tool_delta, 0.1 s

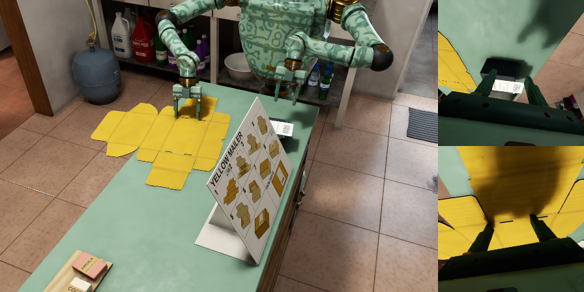R -120 933 1287, -4 92 -38, 99 0 -10, 78. L 261 827 1242, -16 91 -37, 93 1 -37, 60. Base. Camera 950, 1 65 76, 100 -1 0

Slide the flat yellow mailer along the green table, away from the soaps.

R545503488496509490501 L500500500500500500500 B500500500
